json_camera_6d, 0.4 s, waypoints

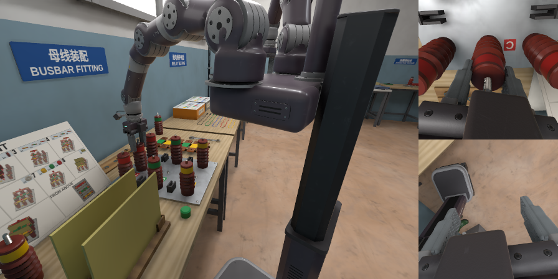R 305 -361 1044, -1 92 39, 64 -29 71, 94. L -319 30 877, -1 92 39, -46 34 -82, 47. Base. Camera 1351, 1 -92 -39
{"right": {"position": [0.305, -0.361, 1.044], "rotation": [-0.768, -0.256, 0.587, 0.640, -0.289, 0.712], "gripper": 0.094}, "left": {"position": [-0.319, 0.030, 0.877], "rotation": [0.886, 0.188, -0.425, -0.464, 0.341, -0.817], "gripper": 0.047}, "base": [0.000, 0.000, 0.000]}

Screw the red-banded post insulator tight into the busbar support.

{"right": {"position": [0.304, -0.361, 1.044], "rotation": [-0.768, -0.256, 0.586, 0.640, -0.290, 0.712], "gripper": 0.094}, "left": {"position": [-0.319, 0.030, 0.877], "rotation": [0.887, 0.186, -0.423, -0.462, 0.341, -0.819], "gripper": 0.057}, "base": [0.000, 0.000, 0.000]}
